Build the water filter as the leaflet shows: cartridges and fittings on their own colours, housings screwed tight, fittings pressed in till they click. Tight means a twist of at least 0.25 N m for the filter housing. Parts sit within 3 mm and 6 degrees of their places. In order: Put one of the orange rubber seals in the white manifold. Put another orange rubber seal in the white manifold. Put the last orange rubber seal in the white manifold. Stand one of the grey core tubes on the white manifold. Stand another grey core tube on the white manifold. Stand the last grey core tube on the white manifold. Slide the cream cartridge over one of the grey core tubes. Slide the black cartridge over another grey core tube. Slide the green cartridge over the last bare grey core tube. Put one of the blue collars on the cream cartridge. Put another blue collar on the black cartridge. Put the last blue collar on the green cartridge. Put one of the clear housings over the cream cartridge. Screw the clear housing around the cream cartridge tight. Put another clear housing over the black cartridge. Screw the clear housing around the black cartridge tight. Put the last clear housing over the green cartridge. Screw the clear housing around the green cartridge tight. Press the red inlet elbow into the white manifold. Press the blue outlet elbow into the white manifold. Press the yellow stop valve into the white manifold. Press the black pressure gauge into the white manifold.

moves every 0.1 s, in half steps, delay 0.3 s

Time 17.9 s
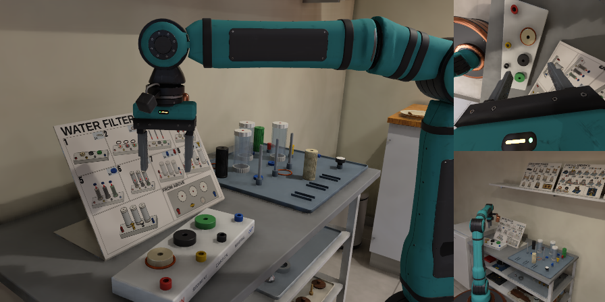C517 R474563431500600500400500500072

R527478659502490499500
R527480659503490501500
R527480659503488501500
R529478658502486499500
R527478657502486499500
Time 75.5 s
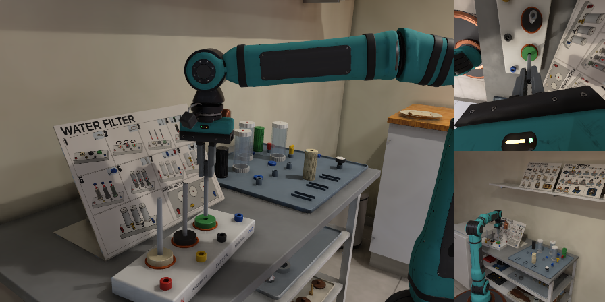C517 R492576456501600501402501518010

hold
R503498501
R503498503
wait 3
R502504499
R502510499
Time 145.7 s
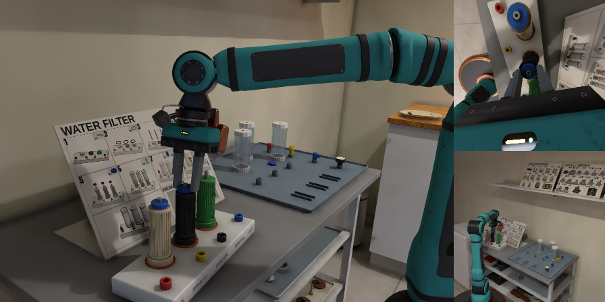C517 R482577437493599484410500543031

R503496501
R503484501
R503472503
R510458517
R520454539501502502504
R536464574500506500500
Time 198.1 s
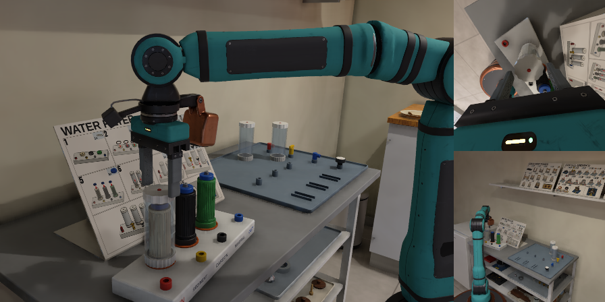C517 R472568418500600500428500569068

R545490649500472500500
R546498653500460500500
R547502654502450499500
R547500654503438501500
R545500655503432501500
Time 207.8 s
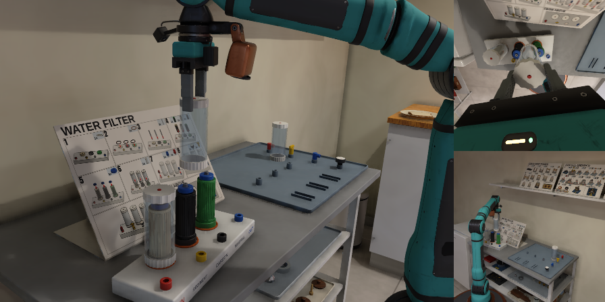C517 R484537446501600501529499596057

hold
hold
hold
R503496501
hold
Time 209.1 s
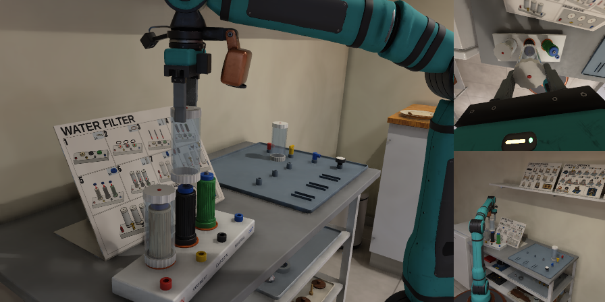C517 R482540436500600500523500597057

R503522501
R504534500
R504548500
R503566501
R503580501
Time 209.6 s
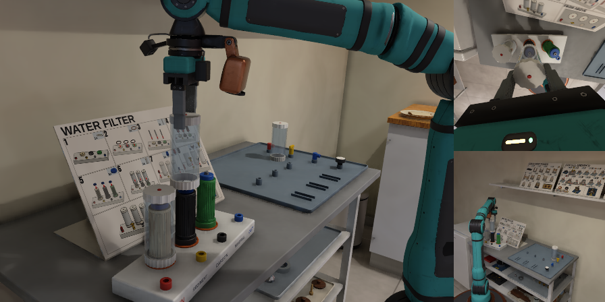C517 R482544437500600500523500597057

R503588501
R503586501
R503572501
R504554500
R504536498
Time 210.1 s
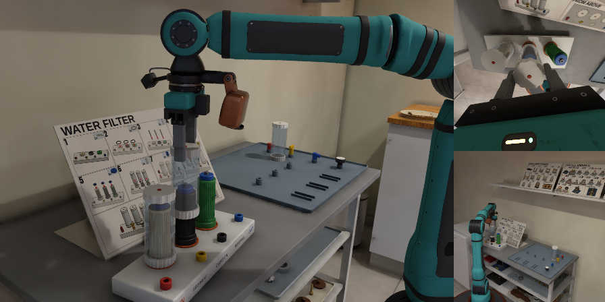C517 R482561437500600500523500597057

R504522498500504500500
R503510501500526500500
R503502501500554500500
R503500503500588500500
R503500503500610500500
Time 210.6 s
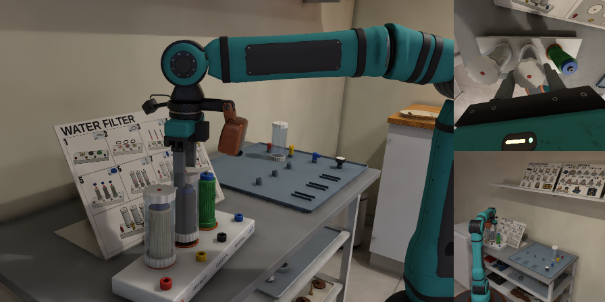C517 R482572436500600500524500597057

R503500503500624500500
R503500503500628500500
R503500503500628500500
R503500503500628500500
R503500503500628500500
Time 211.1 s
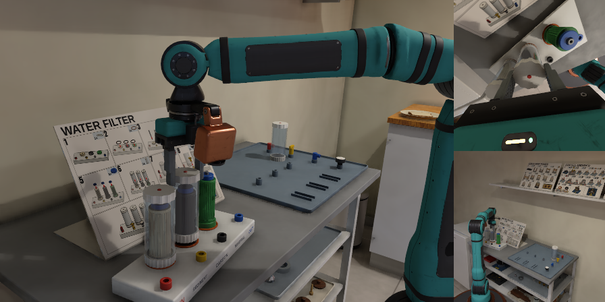C517 R482573436500600500584500554057

R503500503500628500500
R505500502500626500500
R505500502502626499500
R505500502502628499500
R505500502502628499500
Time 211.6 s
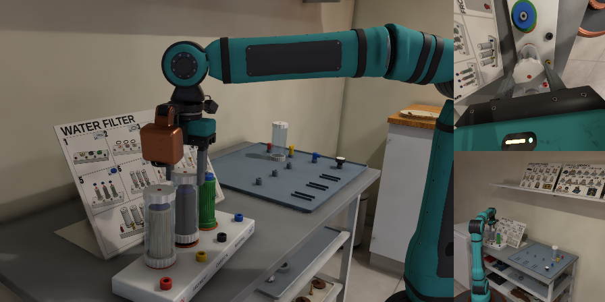C517 R482573436500600499590500457057

R505500502500628500500
R505500502500628500500
R504500500500628500500
R504500500500628500500
R504500500500628500500
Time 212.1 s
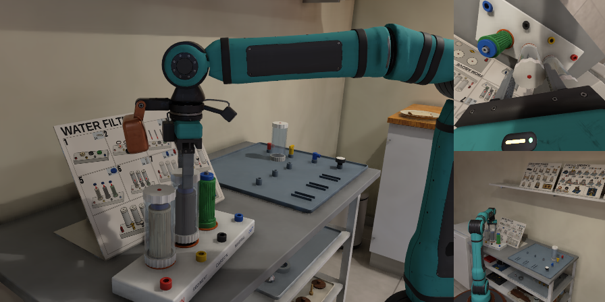C517 R482573436499600500513500401057

R504500500500628500500
R504500500500628500500
R504500500499628498500
R503500501499626498500
R503500501500626500500
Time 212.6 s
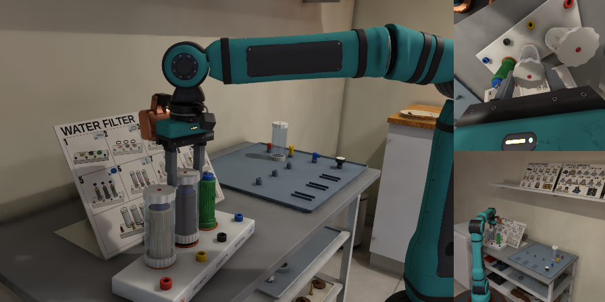C517 R482573436499600500423500437057

R503500501500628500500
R503500501500628500500
R503500501500628500500
R503500501500626500500
R503500501500614500500
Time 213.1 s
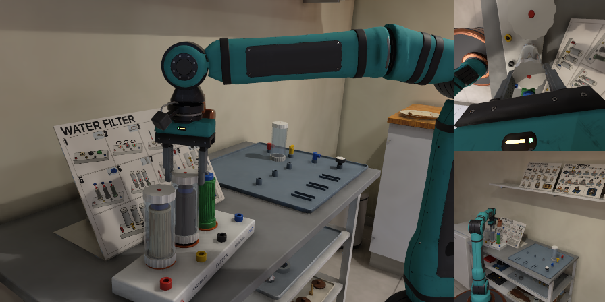C517 R482573436500600500405500531057

R503500501500598500500
R503498501500570500500
R503500501500544500514
R503500501500522500511
hold
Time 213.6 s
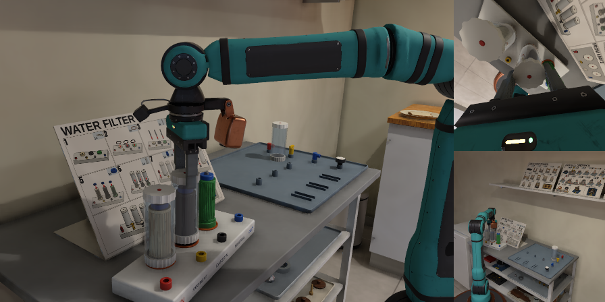C517 R482573436500600500465500594057

hold
R503496501500496500500
R503496501500472500500
R503496501500442500500
R502498499500410500500
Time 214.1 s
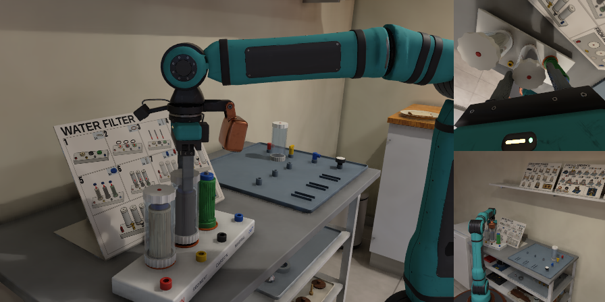C517 R482574436500600500478500598068

R504498498500388500500
R504498498500374500500
R504498500500370500500
R503498501500370500500
R503498501500370500500
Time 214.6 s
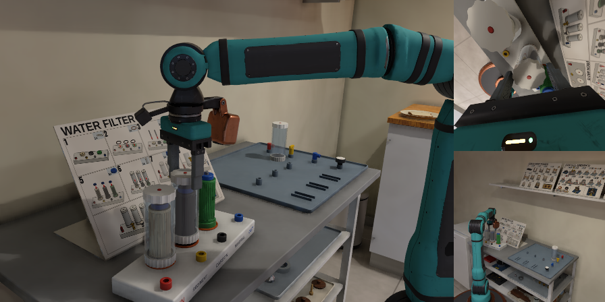C517 R482573436501600500427500569068

R503496501498370501500
R504496500498372501500
R504496500499372503500
R504498500501372502500
R503498501501370502500
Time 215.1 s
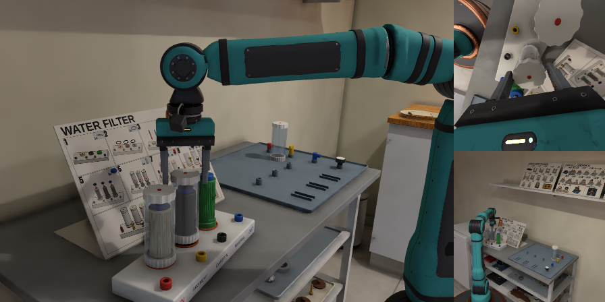C517 R482573436501600500404501472068

R503498501500370500500
R503498501500370500500
R503496501500370500500
R503496501498370501500
R503496501498372501500
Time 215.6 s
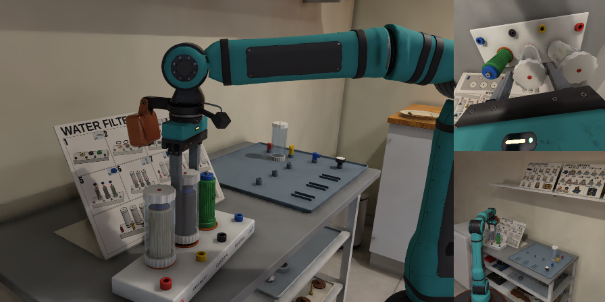C517 R482573436500600501474501403068

R503498503500372500500
R503498501500370500500
R503498501500370500500
R503498501500374500500
R503498501500394500500
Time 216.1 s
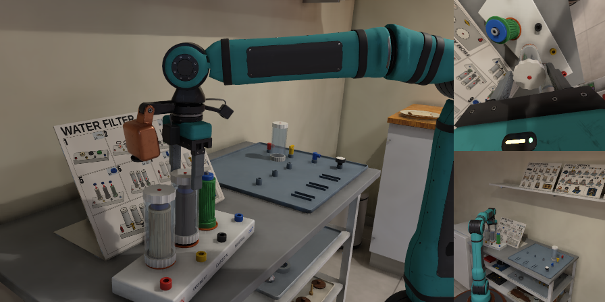C517 R482573437500600500569501428068

R502498499499420498500
R502496499499454498500
hold
R503496501500496500500
R503498501
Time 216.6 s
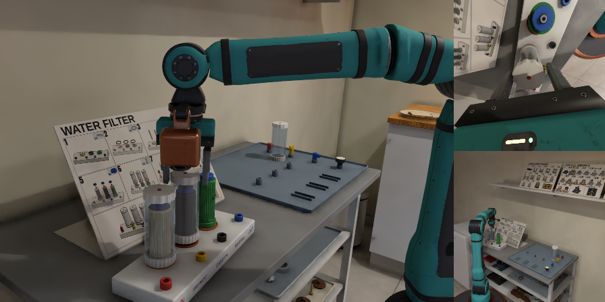C517 R482573437500600500600500504068

hold
R503498501500500500484
R502496499
R501496497500504500500
R503496497500526500500
R503496497500556500500
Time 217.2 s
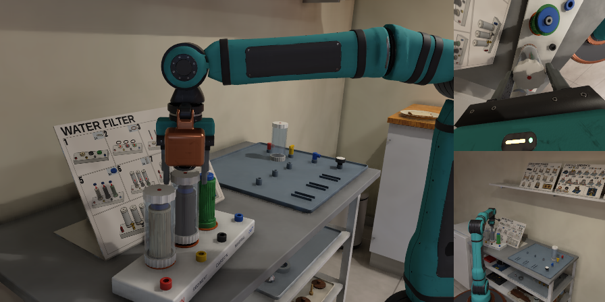C517 R482573437500600500600500508058

R504496498500588500494
R502496499500610500500
R502496499499622503500
R501496497501626502500
R501496497501626502500
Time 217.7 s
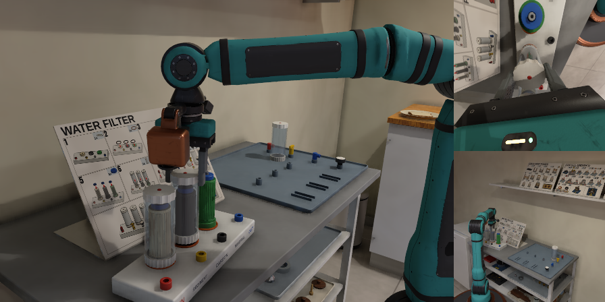C517 R482573437500600500596500471058

R501496497501626502500
R502496499501626502500
R500496500501626502500
R500496500501626502500
R500496500501626502500
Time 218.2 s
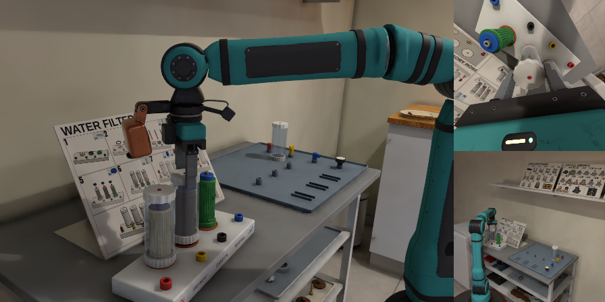C517 R482574436501600500528500404058

R500496500503626501500
R500496500503626501500
R501496502503628501500
R501496502502628499500
R501496502502626499500
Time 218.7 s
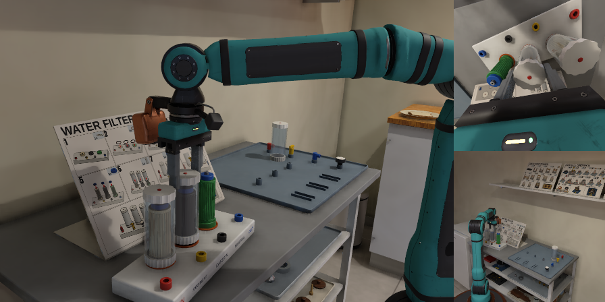C517 R482574436500600499435500424058

R503496501502626499500
R503496501502626499500
R503496501502626499500
R503496501499626498500
R503496503499624498500
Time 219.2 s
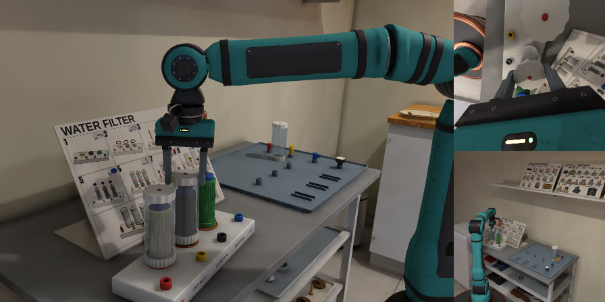C517 R482574436500600500401500513058

R503496503500612500500
R504496500500594500500
R504496500500568500500
R504496500500544500514
R504496500500522500511
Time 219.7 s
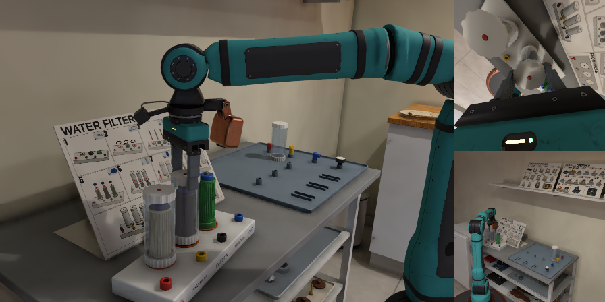C517 R481574436500600500453500588058

hold
hold
R503498501499494498500
R503498501500472500500
R503498501500442500500
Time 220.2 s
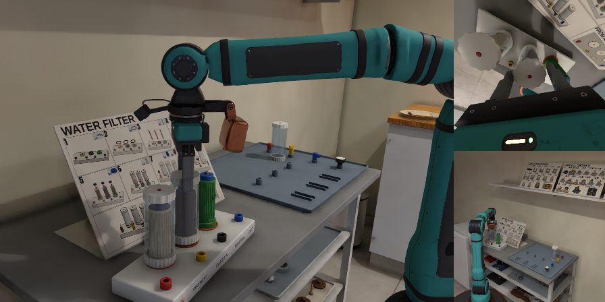C517 R482574436500600500479500598069

R503496501500408500500
R503496501500386500500
R503498501500374500500
R504498498500370500500
R504498498500370500500
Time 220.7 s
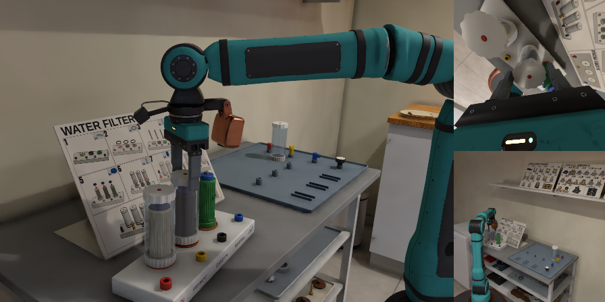C517 R482574436501600500442500581069

R503498501500370500500
R503498501498370501500
R503496501498370501500
R503496501498370501500
R503496501501370502500
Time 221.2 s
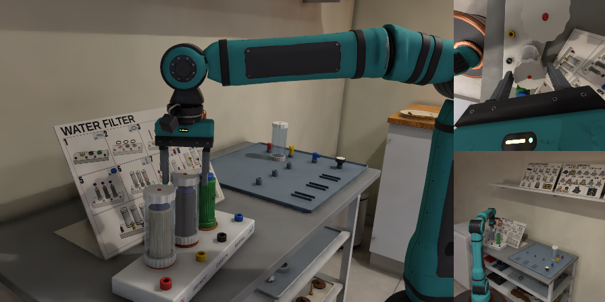C517 R482574436501600500400501503069

R503498501501370502500
R502498499501368502500
R503498501500368500500
R503498501500370500500
R503498501498370501500
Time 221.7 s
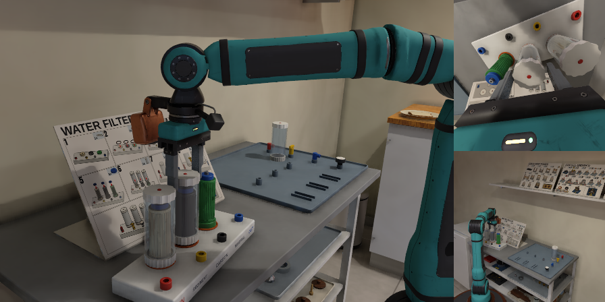C517 R482574436500600501456501410069

R503496501498370501500
R503496501500370500500
R503496501500370500500
R504498498500370500500
R503498501499374498500
